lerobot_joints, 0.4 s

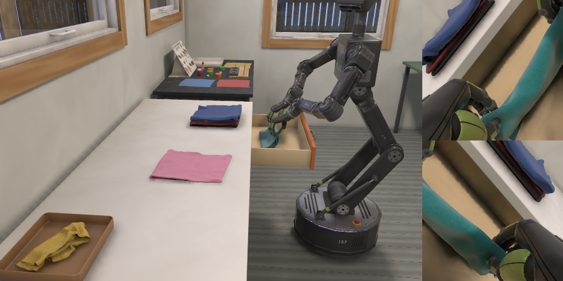R joints 48 38 -95 108 4 -64 79, 421 -97 753, 9 -5 -99, 96 26 7, 4, tips 16 54 120, 20 74 125, 4 72 124, -13 71 122, -27 73 109. L joints 34 40 -78 111 2 -64 65, 412 116 755, 9 7 -99, -96 26 -6, 1, tips 19 -48 119, 22 -65 126, 5 -63 125, -13 -57 121, -28 -59 109. Torso joints 454. Base. Camera 499 2149 1534, 13 -92 -38, -99 -14 0
{"right_j1.pos": 48.5, "right_j2.pos": 37.6, "right_j3.pos": -95.2, "right_j4.pos": 108.4, "right_j5.pos": 4.0, "right_j6.pos": -64.0, "right_j7.pos": 79.0, "right_grip.pos": 4, "right_thumb_x.pos": 16.4, "right_thumb_y.pos": 54.4, "right_thumb_z.pos": 120.5, "right_index_x.pos": 20.4, "right_index_y.pos": 73.6, "right_index_z.pos": 124.7, "right_middle_x.pos": 4.1, "right_middle_y.pos": 72.4, "right_middle_z.pos": 124.2, "right_ring_x.pos": -12.9, "right_ring_y.pos": 70.7, "right_ring_z.pos": 121.9, "right_little_x.pos": -27.4, "right_little_y.pos": 73.1, "right_little_z.pos": 109.3, "left_j1.pos": 34.3, "left_j2.pos": 40.4, "left_j3.pos": -78.2, "left_j4.pos": 111.0, "left_j5.pos": 2.5, "left_j6.pos": -64.4, "left_j7.pos": 65.4, "left_grip.pos": 1, "left_thumb_x.pos": 18.7, "left_thumb_y.pos": -48.3, "left_thumb_z.pos": 119.4, "left_index_x.pos": 22.2, "left_index_y.pos": -65.1, "left_index_z.pos": 125.8, "left_middle_x.pos": 4.8, "left_middle_y.pos": -63.1, "left_middle_z.pos": 125.3, "left_ring_x.pos": -12.9, "left_ring_y.pos": -57.0, "left_ring_z.pos": 121.2, "left_little_x.pos": -28.0, "left_little_y.pos": -59.5, "left_little_z.pos": 109.5, "t1.pos": 454.2, "forward.pos": 0.0, "left.pos": 0.0, "turn_left.pos": 0.0}

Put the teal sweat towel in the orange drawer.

{"right_j1.pos": 45.6, "right_j2.pos": 37.7, "right_j3.pos": -95.7, "right_j4.pos": 108.7, "right_j5.pos": 1.7, "right_j6.pos": -64.2, "right_j7.pos": 80.2, "right_grip.pos": 0, "right_thumb_x.pos": 19.8, "right_thumb_y.pos": 77.9, "right_thumb_z.pos": 105.4, "right_index_x.pos": 20.1, "right_index_y.pos": 57.4, "right_index_z.pos": 121.1, "right_middle_x.pos": 4.4, "right_middle_y.pos": 65.4, "right_middle_z.pos": 122.2, "right_ring_x.pos": -12.8, "right_ring_y.pos": 71.5, "right_ring_z.pos": 121.8, "right_little_x.pos": -27.4, "right_little_y.pos": 73.1, "right_little_z.pos": 109.3, "left_j1.pos": 31.3, "left_j2.pos": 40.5, "left_j3.pos": -78.9, "left_j4.pos": 111.3, "left_j5.pos": -0.3, "left_j6.pos": -64.3, "left_j7.pos": 66.8, "left_grip.pos": 0, "left_thumb_x.pos": 18.9, "left_thumb_y.pos": -67.6, "left_thumb_z.pos": 108.7, "left_index_x.pos": 20.6, "left_index_y.pos": -44.4, "left_index_z.pos": 118.3, "left_middle_x.pos": 4.3, "left_middle_y.pos": -52.6, "left_middle_z.pos": 121.1, "left_ring_x.pos": -12.8, "left_ring_y.pos": -57.4, "left_ring_z.pos": 121.5, "left_little_x.pos": -27.9, "left_little_y.pos": -59.5, "left_little_z.pos": 109.5, "t1.pos": 454.3, "forward.pos": 0.0, "left.pos": 0.0, "turn_left.pos": 0.0}
